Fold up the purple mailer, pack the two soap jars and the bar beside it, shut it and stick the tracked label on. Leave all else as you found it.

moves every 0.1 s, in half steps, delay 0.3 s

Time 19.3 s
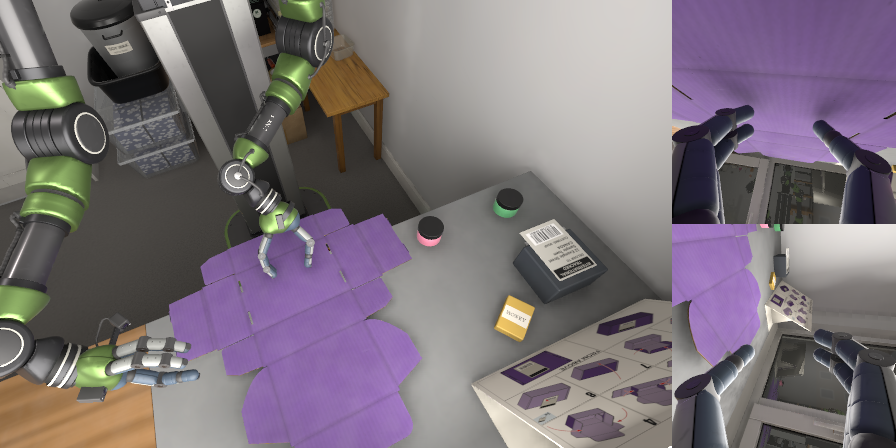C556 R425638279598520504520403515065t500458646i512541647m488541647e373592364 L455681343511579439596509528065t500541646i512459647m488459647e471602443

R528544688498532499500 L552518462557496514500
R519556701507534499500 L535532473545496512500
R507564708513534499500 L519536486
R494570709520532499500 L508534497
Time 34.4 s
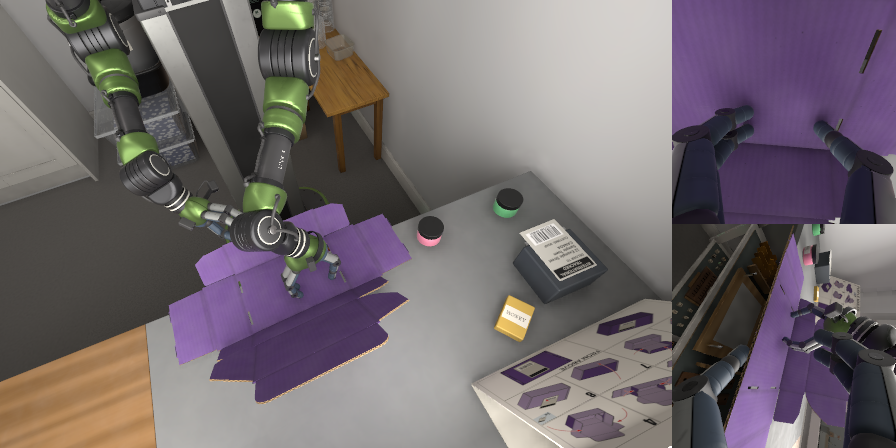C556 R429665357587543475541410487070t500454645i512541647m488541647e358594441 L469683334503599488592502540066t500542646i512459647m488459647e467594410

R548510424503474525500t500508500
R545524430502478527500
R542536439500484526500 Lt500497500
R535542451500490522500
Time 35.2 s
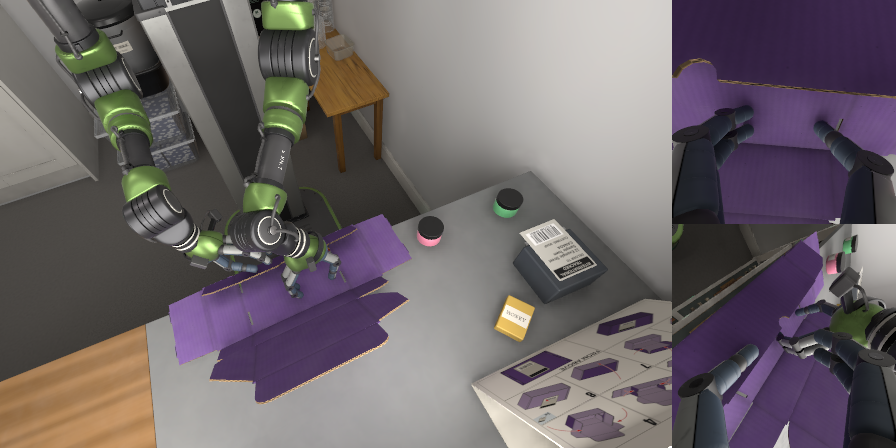C556 R440668337577564498564423496058t500465645i512541647m488541647e370602412 L469683333503599488591502540067t500542645i512459646m488459647e467594410

R491474522497492480500t500487502
R467460545499480470500t500486502
R438460564501468464500t500488501
R406474568503460465500t500492500 Lt500496501i500500501
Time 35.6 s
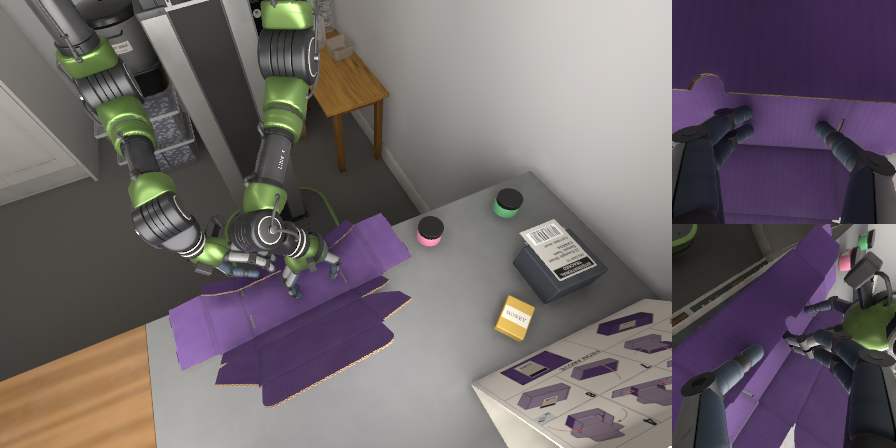C556 R441669336574567498567426497056t500468644i512541647m488541647e371602410 L469683333503599487592502540068t500543645i512458646m488459647e467594410

R387496562503458471500t500492500i500504500m500504500
R392534534500476485500 Li500501501
R410564503498496499500t500498500i500506500m500506500 Lt500495501
R425560478t500501500
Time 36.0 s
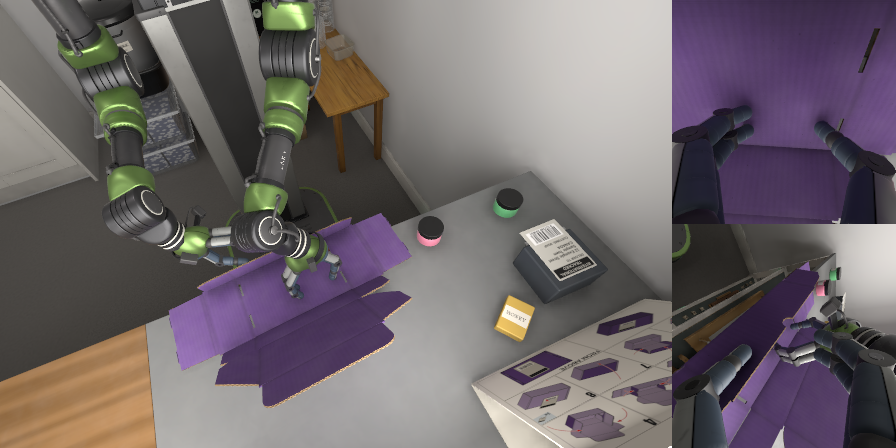C556 R430662346585551513551414506071t500453646i512541647m488541647e369601422 L469683333503599488592502540068t500543645i512457646m488459647e467594410

R434538467 Li500501501
R451514472t500502500 Li500502502
hold
hold
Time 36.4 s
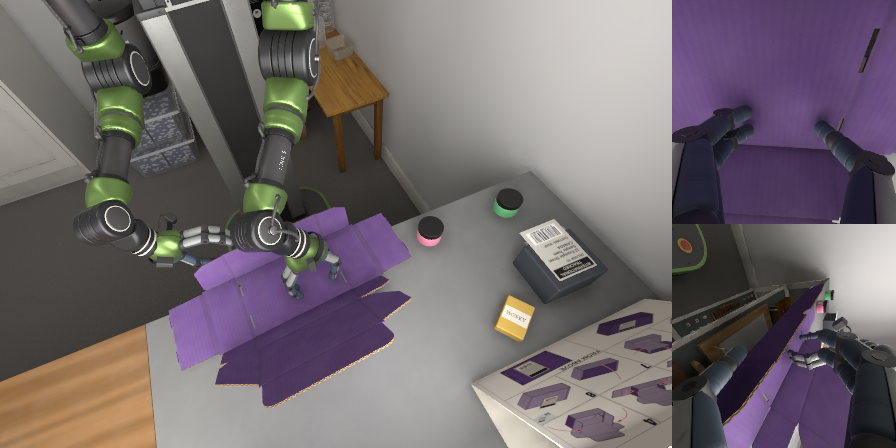C556 R415670347586549517548413509079t500450646i512546647m488546647e372601420 L469683333503599488592502540068t500543645i512458646m488459647e467594410

Lt500494501i500502501
hold
Lt500493501
hold
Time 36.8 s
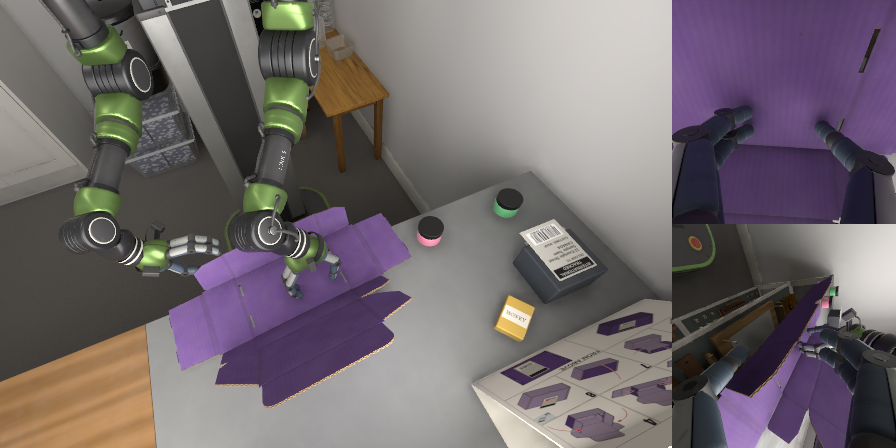C556 R410671345585549517548413509079t500451646i512547647m488547647e373601419 L469683333503599488592502540068t500543646i512458647m488459647e467594411

Li500503501
R503502499 Lt500496500i500503500m500502500
Lt500493499i500505500m500505500
Li500506500
hold
R501500498 Lt500494500i500505500m500500499
Lt500495501i500504501m500499500
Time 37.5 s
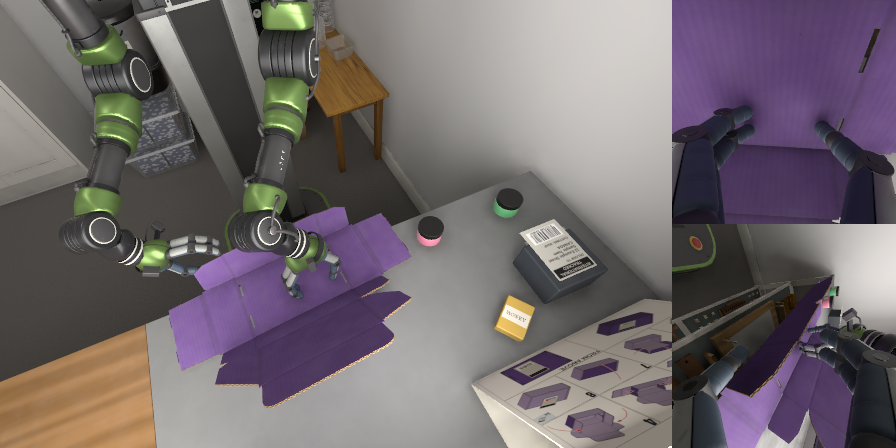C556 R410671345585549517549413509079t500451646i512547647m488547647e373601419 L469683333503599488592502540067t500543645i512458646m488462647e467594410

Lt500496501i500503501m500498500
R497502490500498500500 Lt500497501
R494502472500494500500 Li500502501m500498500
R498498456500492500500
R509488445500492500500 Lt500497501
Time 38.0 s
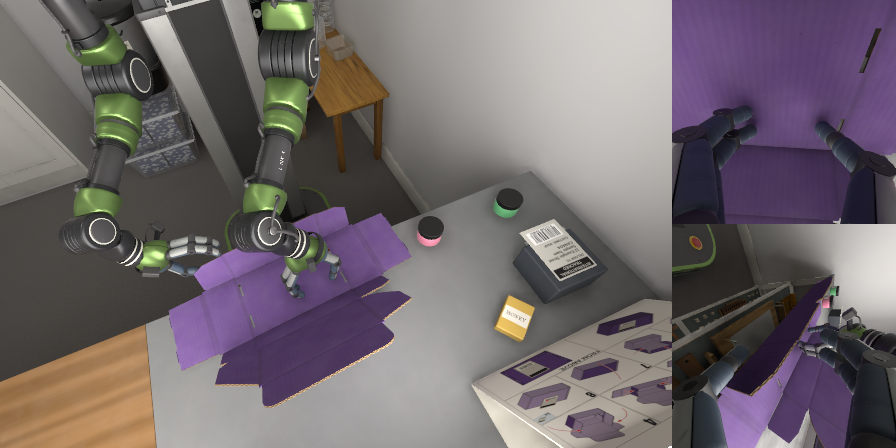C556 R410671344585549517549413509079t500451646i512547647m488547647e373601418 L469683333503599488592502540067t500543645i512458646m488462647e467594410

R527480442501492498500 Lm500499500
R547474441501490498500
R566476453501490496500
R581480470501490496500t500500499
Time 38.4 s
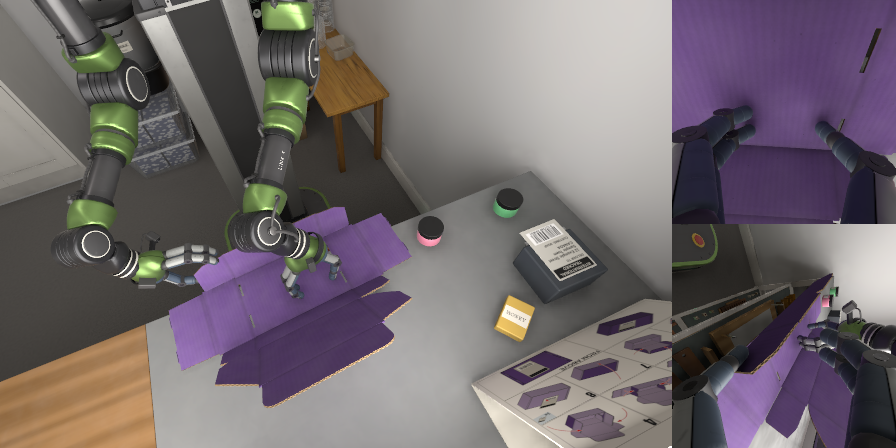C556 R410670338585549520548413511079t500451646i512547647m488547647e373602412 L469683333503599488592502540067t500544645i512458646m488461646e467594410

R587488494501490496500
R583496518500488496500t500501499 Li500502501
R573504538500488494500
R558510553502486494500 Lt500496500
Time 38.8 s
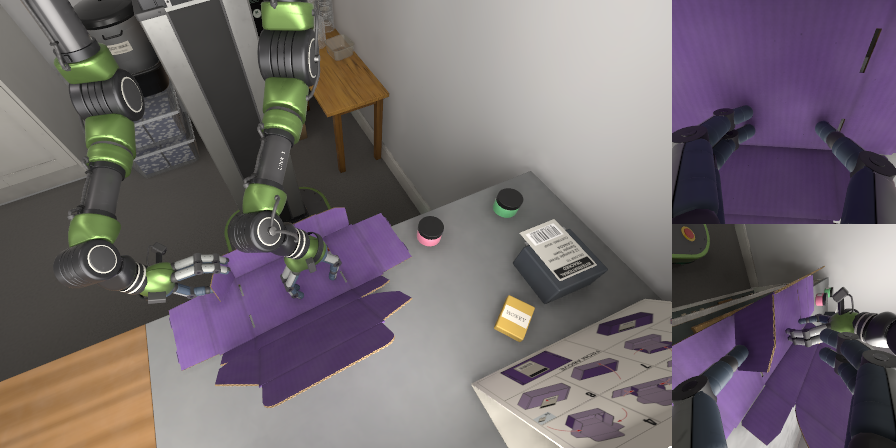C556 R422667331584547526545412513079t500450645i512547647m488547647e373602401 L469683333503599488592502540068t500544645i512458646m488460646e467594410

R543516560502486494500
R527518561501488496500
R517518550501490496500t500501501
R509512532
